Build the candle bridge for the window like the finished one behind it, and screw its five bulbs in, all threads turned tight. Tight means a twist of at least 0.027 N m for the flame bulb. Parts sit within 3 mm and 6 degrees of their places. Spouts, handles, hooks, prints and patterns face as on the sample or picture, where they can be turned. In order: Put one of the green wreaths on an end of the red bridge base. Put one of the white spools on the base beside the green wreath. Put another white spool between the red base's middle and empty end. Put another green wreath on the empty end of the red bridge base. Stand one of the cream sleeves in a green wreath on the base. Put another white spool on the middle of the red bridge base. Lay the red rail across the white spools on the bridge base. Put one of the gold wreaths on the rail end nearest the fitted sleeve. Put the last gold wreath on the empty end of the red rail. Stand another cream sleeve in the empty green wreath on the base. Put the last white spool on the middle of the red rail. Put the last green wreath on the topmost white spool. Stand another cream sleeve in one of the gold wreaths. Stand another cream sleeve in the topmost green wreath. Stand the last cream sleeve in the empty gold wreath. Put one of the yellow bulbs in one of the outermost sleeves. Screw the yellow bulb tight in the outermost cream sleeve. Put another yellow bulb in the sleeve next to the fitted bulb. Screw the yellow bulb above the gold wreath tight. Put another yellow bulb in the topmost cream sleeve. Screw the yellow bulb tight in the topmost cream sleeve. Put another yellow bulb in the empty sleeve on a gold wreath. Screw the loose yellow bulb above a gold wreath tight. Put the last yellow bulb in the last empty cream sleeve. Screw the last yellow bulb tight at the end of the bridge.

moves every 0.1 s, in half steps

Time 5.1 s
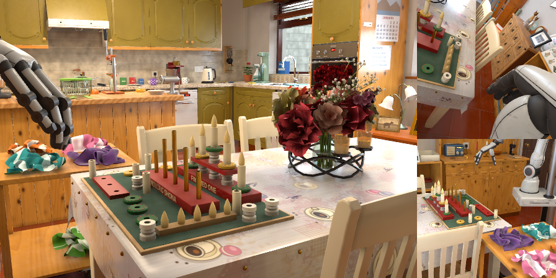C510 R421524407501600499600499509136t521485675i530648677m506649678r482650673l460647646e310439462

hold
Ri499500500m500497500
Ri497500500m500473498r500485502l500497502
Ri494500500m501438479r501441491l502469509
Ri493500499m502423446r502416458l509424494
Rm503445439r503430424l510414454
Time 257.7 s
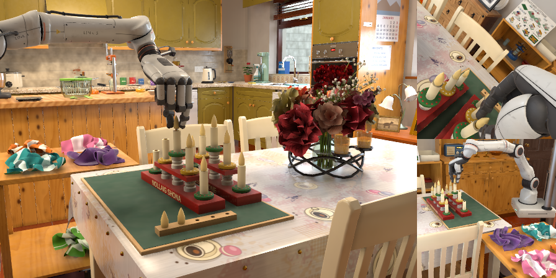C510 R478533524503600498569497428000t512553677i531580679m509563599r486558588l469558579e368482484

Rt511511496i495488495
Rt511512496
Ri498487496
Rt504499500i498500500
Rt503497500i499502500
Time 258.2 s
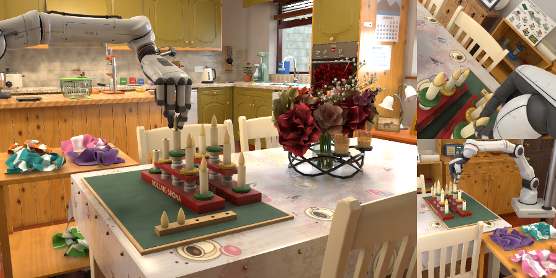C510 R478533524503600498569497428002t520550676i523583679m509563599r486558588l470558580e368482484

Rt502495499i499504499
Rt499497499i501503499
Rt492499500i506501500m500500501
Rt487504500i512497500
Rt485507500i513493500
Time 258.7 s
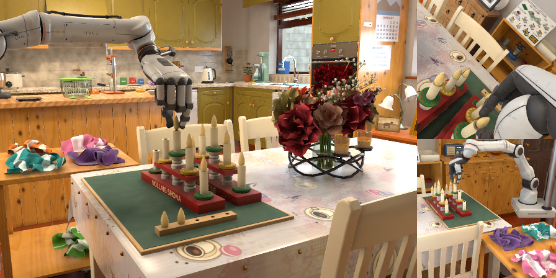C510 R478533524503600498569497428007t514546676i529585678m509563600r486558588l470558580e368482484

Rt491508500i508492500
Rt500509500i501491499
Rt508512499i495489497
Rt511512498i494488496
Rt511507499i496492497
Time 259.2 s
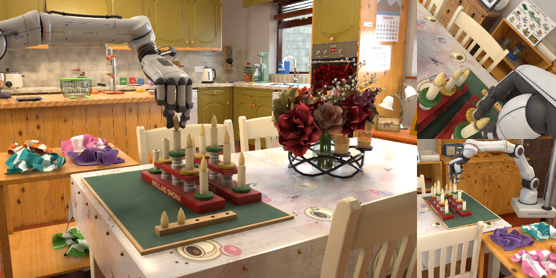C510 R478533524503600498569497428000t508556676i535577678m509563600r486558588l470558580e368482484

Ri496492497
Rt511507498i496491496
Rt512508497i495491496
Rt512509496i495490495
Rt512510496i495489495
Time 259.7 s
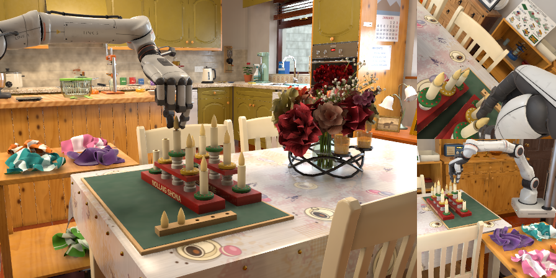C510 R478533524503600498569497428000t514552676i529581679m509563600r486558588l470558580e368482484

Rt511512495i496488495
Rt510513496i497487496
hold
Rt503498500i499501500
Rt502496500i500504500
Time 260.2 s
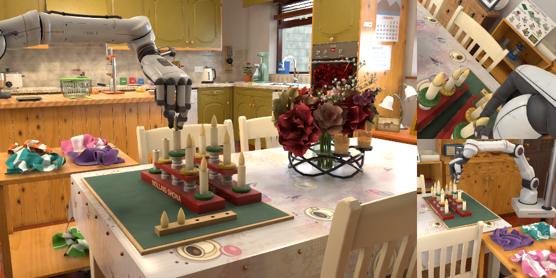C510 R478533524503600498569496428002t521550676i522582679m509563600r486558588l470558580e368482484

Rt500495499i499504499
R498498499t495497500i504502500
Rt489501500i510499500
Rt485506500i513495500
Rt488508500i511493500
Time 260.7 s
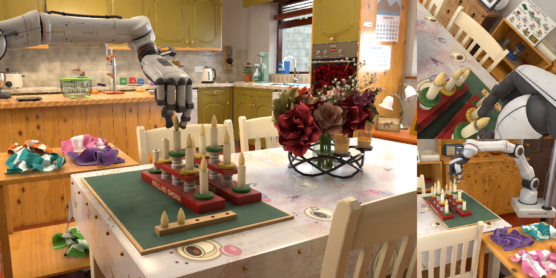C510 R478533524503600498569497428007t514546676i530585679m509563600r486558588l470558580e368482484

Rt496509499i504492499
Rt505511499i497489498
Rt510513498i494487496
Rt511507499i495491497
hold
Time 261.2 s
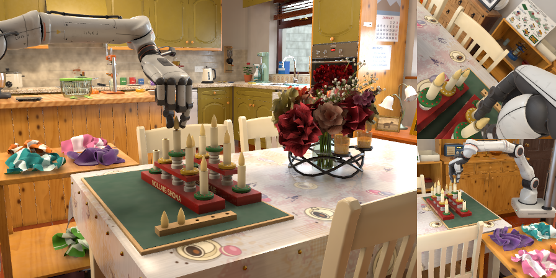C510 R478533524503600498569497428000t509556676i534577678m509563600r486558588l470558580e368482484

Rt511507499i496492497
Rt511508498i495491496
Rt512509497i495490496
Rt512510496i495489495
Rt512511496i496488495
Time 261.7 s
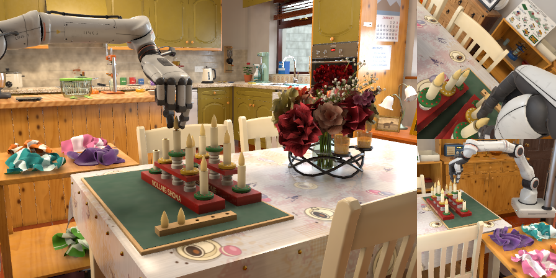C510 R478533524503600498569497428000t515552676i528581679m509563600r486558588l470558580e368482484

Ri497487495
Rt509514495i498487495
R498498499t504499500i498500500
Rt503496500i499503500
Rt502495500i500504500
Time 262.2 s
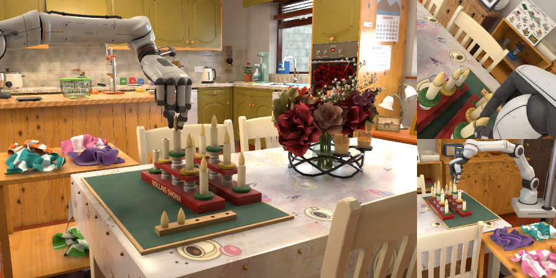C510 R478533524503600498569497428004t521548676i522584679m509563600r486558588l470558580e368482484

Rt498497499i502503499
Rt490500499i507500499
Rt485504500i512496500
Rt486508500i513493500
Rt493509500i507493500
